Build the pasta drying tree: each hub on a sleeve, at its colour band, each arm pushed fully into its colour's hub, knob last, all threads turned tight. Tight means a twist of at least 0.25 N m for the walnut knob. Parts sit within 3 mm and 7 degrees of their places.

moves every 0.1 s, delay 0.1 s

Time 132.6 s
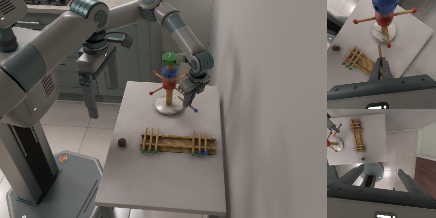C544 R459652418500600500470500404128e402611361 L527732502484597518576500565008e488644556

L505484530500477500500e495494520
L506485530500476500500e495498522
L506485531500476500500e496505526
L506486531500477500500e497508525
L506486531501477500500
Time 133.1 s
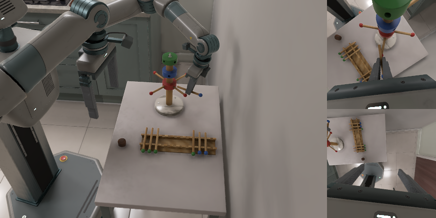C544 R459652418500600500470500405128e402611361 L530725515479597511548500588008e485642568

L506487531501477500500
L506487531501477500500
L505487531500481500500
L505488530500485500500
L501491524
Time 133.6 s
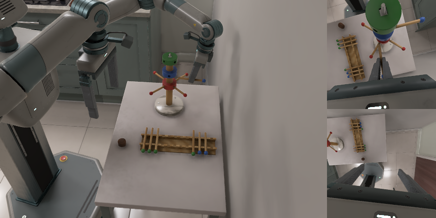C544 R459652419500600500470500404128e402611361 L533720529476597504516500599008e482642579

L496494516
L495497508
hold
hold
hold
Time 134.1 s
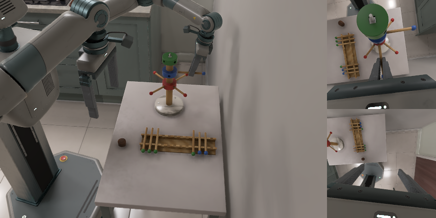C544 R459652419500600500470500405128e402611361 L533718536476597502509500600008e480642584

hold
hold
L498498499
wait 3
L497499499500499500500
L495498498
L494498498
L493498499
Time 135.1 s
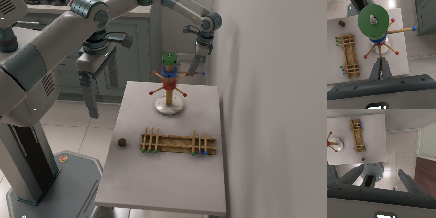C544 R459652419500600500470500404128e402611361 L532718535476597502509500600008e480641585

L491499500500500501500
L489500501500500502500
L487500501
L484500501
L483499501
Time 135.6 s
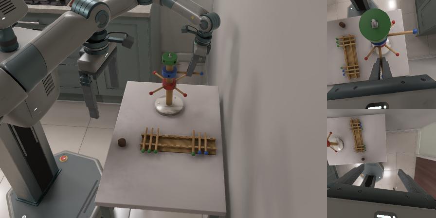C544 R460652419500600500470500405128e402611361 L530717535475597502508500600008e479641586

L482500501500500502500
L482500501
L483500501501501504500
L486500500
hold
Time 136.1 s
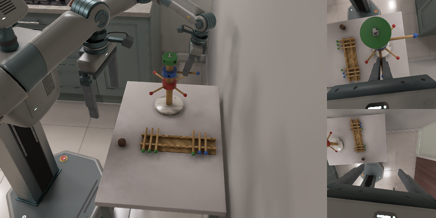C544 R459652419500600500470500405128e402611361 L526717536475597502509500600008e477640590

hold
hold
L493499500500499501500e503500495
L497499499499499500500
L498499499
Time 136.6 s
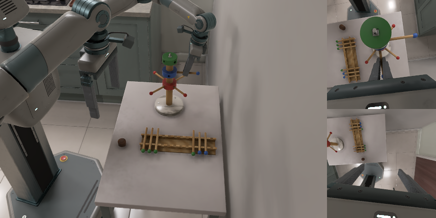C544 R460652419500600500470500405128e401611361 L526717536475597502509500600008e477640590

L498499499500500500510
L498499499500500500508
hold
hold
hold
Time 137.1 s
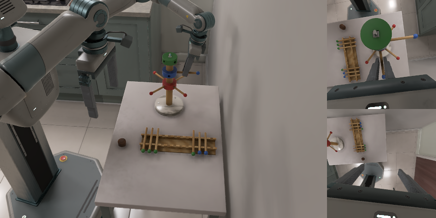C544 R459652419500600500470500404128e402611361 L526717536476597502508500600016e477640590

L500494500
L501488499
L504480495
L507477489500501500500
L510482479500504500500
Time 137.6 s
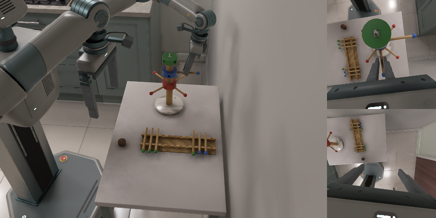C544 R459652419500600500470500405128e402611361 L527714535476597501508501600016e477639589

L511491469500508500500
L509504465501514500500
L508513464501519500500
L506519467500522500500
L505521468500524500500
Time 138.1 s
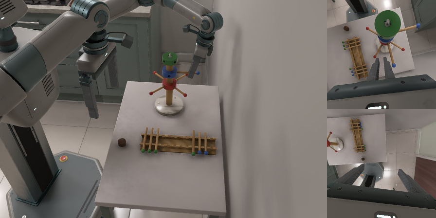C544 R459652419500600500470500405128e402611361 L531712523476597506523500597016e482638575

L504523469500524499500e512512464
L504524469500524499500e511512464
L504525469500523499500
L505524469499523500500
L504525469499523500500
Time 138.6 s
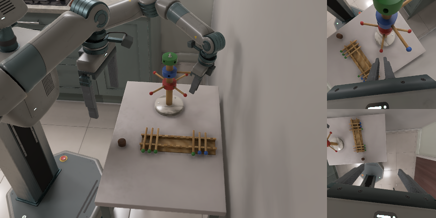C544 R459652419500600500470500404128e402611361 L534722510480597514555500583016e488643560

L504524470500523500500
L504524470500523499500
L505524469500523499500
L505525469499523499500
L505525469500523500500
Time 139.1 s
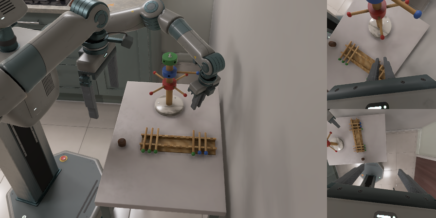C544 R459652418500600500470500404128e402611361 L536733496486597520581500559016e491651546

L505525470500523500500
L505525470500524500500
L506526471499524499500
L506527472499523499500
L505529475500523499500
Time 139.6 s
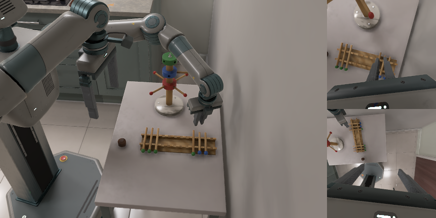C544 R459652418500600500470500404128e402611361 L539745482493597523596501527016e492659532

L505530478500523499500
L503526485500520499500
L502519491499515499500
L500510497499508500500
L499504500499504500500
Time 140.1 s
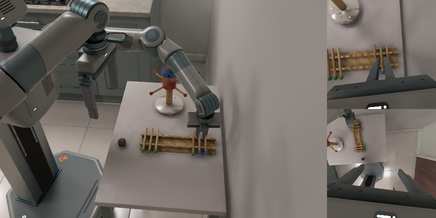C544 R459652418500600500470500404128e402611361 L541757474501597524600500496016e491667523

L499500501500501500500
hold
hold
L498502501
L498507502
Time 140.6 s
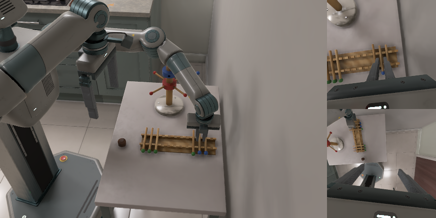C544 R459652418500600500470500404128e402611361 L541758473502597524600500492016e491668523

L498514502
L499518502
L499517501
L499512500
L499506500
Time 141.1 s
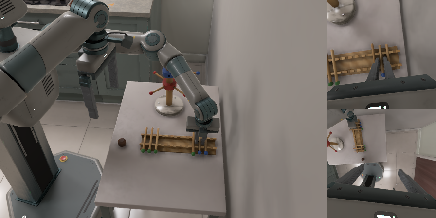C544 R459652418500600500470500405128e402611361 L541764474502597524600500493016e491671523

hold
hold
L499499501500500500484
hold
hold
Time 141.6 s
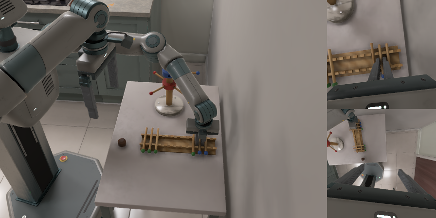C544 R459652418500600500470500404128e402611361 L541766473502597524600500493008e491672522

hold
L499498501
L499494501
L498487502e499491499
L497475504
L494466509
L486462516500504500500
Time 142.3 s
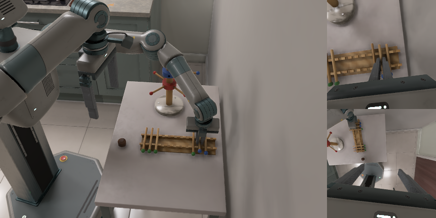C544 R459652418500600500470500405128e402611361 L541762474502597524600500492008e491669523

L478465524500508500500
L471469527500515501500
L467470527500519501500
L464471524500522501500
L463470522500523501500
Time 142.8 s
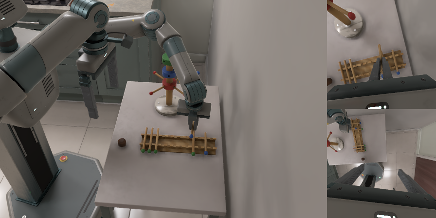C544 R459652418500600500470500404128e402611361 L532748483506597523597499478008e491654539

L463470520500524501500
L463470519501524501500
L463470519501524501500e489474533
L463469519501524501500
L463469520500523501500
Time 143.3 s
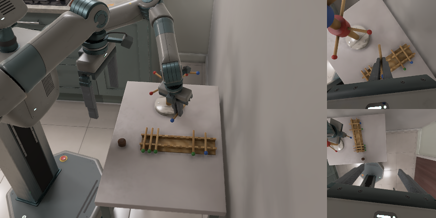C544 R459652418500600500470500405128e402611361 L516735491514597520584499445008e488642556

L463470520500523501500
L464472522500523501500
L464473525501524501500
L465475528501524501500
L466476530501524500500e480490543
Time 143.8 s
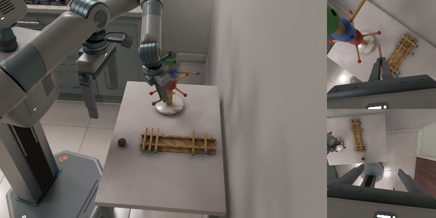C544 R459652419500600500470500404128e402611361 L502724499519597514562499422008e481634573

L468480534500524500500e477494547
L470483537500524501500
L473488541501523501500
L477493543501523501500
L482498546501523500500
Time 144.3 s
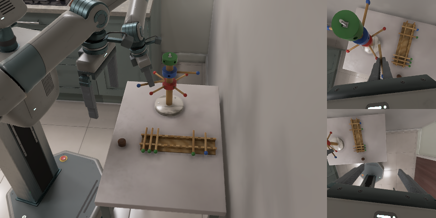C544 R459652419500600500470500404128e402611361 L487714515524597506526499404008e471632595

L486503547500523500500
L492507546500519500500e464531556
L497510541501515500500e468530547
L502508529501509500500
L506506517
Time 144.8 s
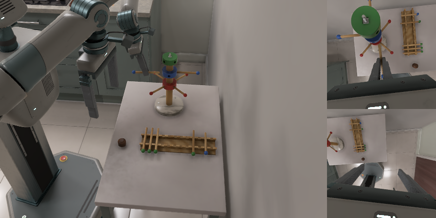C544 R459652419500600500470500404128e402611361 L482716535524597498495499400008e456645620

L505502507
hold
hold
hold
L501499499
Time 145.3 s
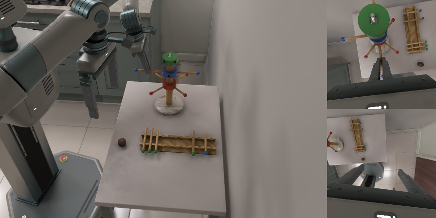C544 R459652419500600500470500405128e402611361 L484718540524597498491500400008e453649625

L504499499
L508498498
L509498498500500499500
L510498498500500498500
L512498499
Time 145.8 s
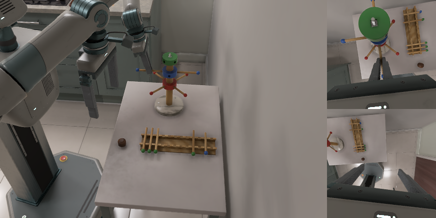C544 R459652419500600500470500404128e402611361 L486717539524597498492500400008e453648624

L515498499
L517498499
L518498498500499497500
L517498498500499496500
L513497499
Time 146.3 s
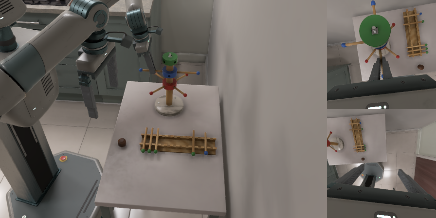C544 R459652419500600500470500404128e402611362 L490717539524597498491500400008e455649623

hold
hold
hold
L505499500500499497500
L500499500500500499500
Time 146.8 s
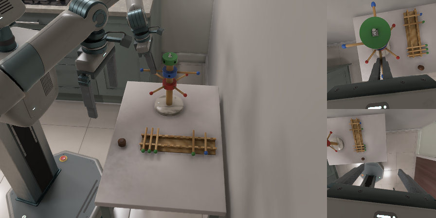C544 R458652419500600500470500404128e402611362 L491717539524597498491500400008e455649622

L499499500
L499499500500500500510
L499499500500500500508
hold
hold
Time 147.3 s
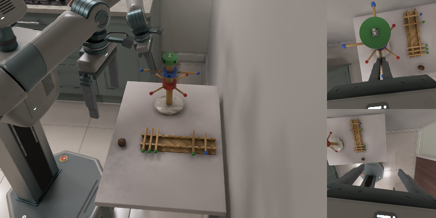C544 R459652419500600500470500405128e402611361 L491717539524597498491500400008e455649623

hold
hold
hold
L497494500
L496488499
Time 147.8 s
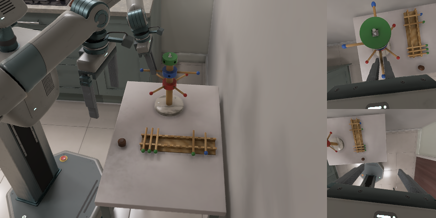C544 R459652419500600500470500404128e402611361 L491717539524597498491500400016e455649623

L497479495e500487496
L499475489500499500500e504481489
L507477477500496500500
L515485466500491500500
L523498459499486500500
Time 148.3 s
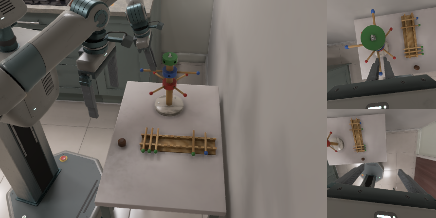C544 R459652419500600500470500405128e402611362 L492709535524597499494500400016e456643620

L527509459499481500500
L528517461499478499500e534489449
L529521464499476499500e533494448
L529524465499476499500e531498448
L530526467499476499500e529503450
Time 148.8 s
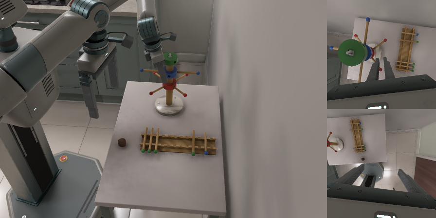C544 R459652419500600500470500404128e402611362 L504714518523597505524500403016e470636599

L530527467499477499500e527507450
L531528468499477498500e524509453
L530527468498477498500
L531527469498477498500
L530527470499477498500
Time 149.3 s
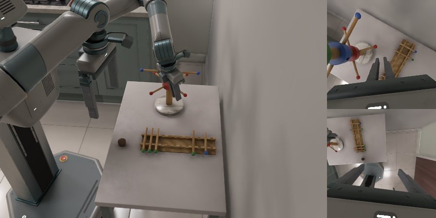C544 R459652419500600500470500404128e402611361 L518727503521597512557498418016e482639577

L531527470499477499500
L531527469499476498500
L531527469499476498500
L531527469499477498500
L531526469499477498500
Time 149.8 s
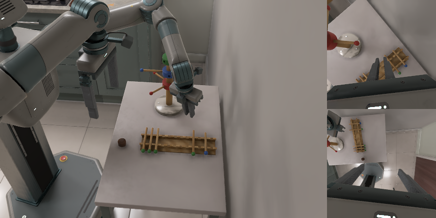C544 R459652418500600500470500404128e402611361 L531739490516597518582497443016e489647555

L530527469499477498500
L529528470499477498500
L526530473500477498500
L522529477500477498500
L515525485500480498500
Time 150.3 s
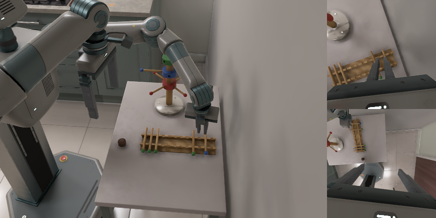C544 R459652418500600500470500404128e402611361 L544752476510597523597496475016e492661532

L509518493499485498500
L503510499
L500504501499497499500
L499500501500499499500
hold
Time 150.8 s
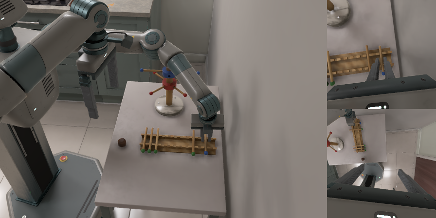C544 R459652418500600500470500404128e402611361 L547758473508597524600494492016e491669522

hold
L500501500
L500505500
L500512500
L500517501
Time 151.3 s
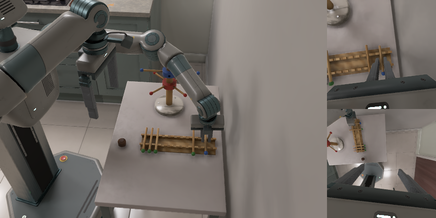C544 R459652418500600500470500405128e402611361 L548759473508597524600494493016e491670521

L500517501
L499513501
L499506501
L499502501
hold
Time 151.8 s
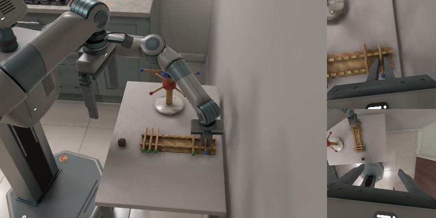C544 R459652418500600500470500404128e402611361 L548766473508597524600494493016e491674520

L499499501499500500484
hold
hold
hold
L499498501
L499494501
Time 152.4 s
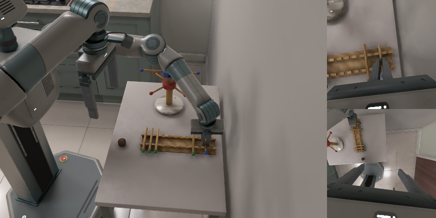C544 R459652418500600500470500404128e402611361 L548766473508597523600494493008e491674521

L499487501
L496476503e500483502
L492466506
L481458514
L471454522500500501500
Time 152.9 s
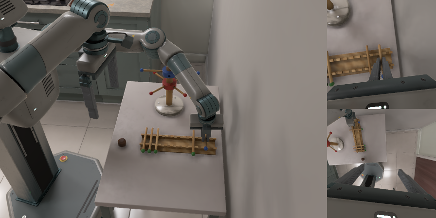C544 R459652418500600500470500404128e402611361 L547759474508597523599493492008e491668523

L463454530501500502500
L459456533501500503500
L456459535501500503500
L455460535500500503500
L454461536500500504500
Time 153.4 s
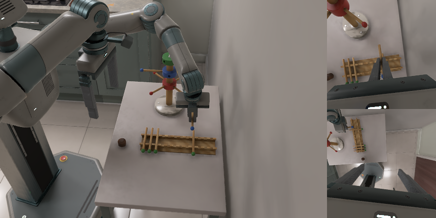C544 R459652418500600500470500404128e402611361 L533740485508597524599494492008e491651542

L455460536e488471543
L456461538501500504500e486473542
L458463540e484475543
L464469541501500503500e484482542
L472476539
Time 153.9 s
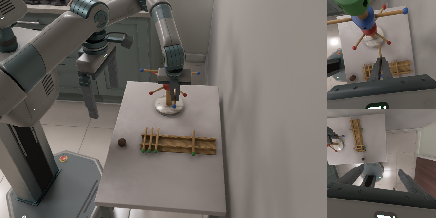C544 R459652418500600500470500404128e402611361 L512722502504597523600498491008e485637564

L483485532
L491492523
L496497513
hold
hold
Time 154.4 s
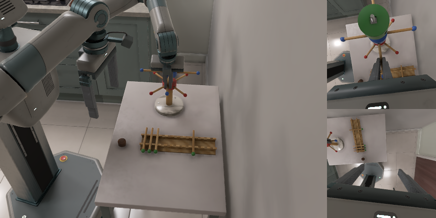C544 R459652419500600500470500405128e402611362 L506717514502597524600500491008e480634577

L499499500
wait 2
L499499502
L500499503
L500499505
L500499507501500501500
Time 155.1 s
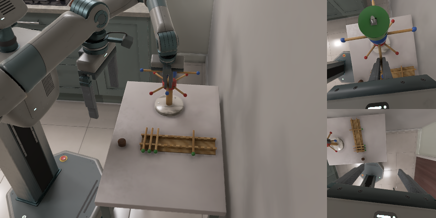C544 R459652419500600500470500404128e402611362 L507717514502597524600500491008e480634577

L499500509502500501500
L499500510
L500500512502500500500
L500500515
L501499516
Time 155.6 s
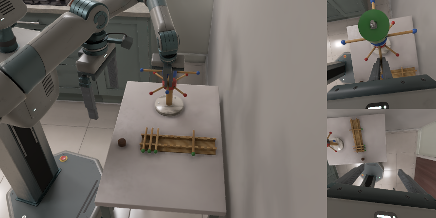C544 R459652418500600500470500405128e402611361 L507717516501597525600501491008e479635579

L501499517
L501500516502500500500
L500500516503499499500
L500500514504499499500
hold
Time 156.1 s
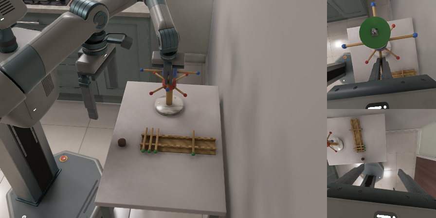C544 R459652418500600500470500405128e402611361 L507717520502597525600500491008e478635583

hold
hold
L500500506502500500500
L500499501500500500500
L499499500
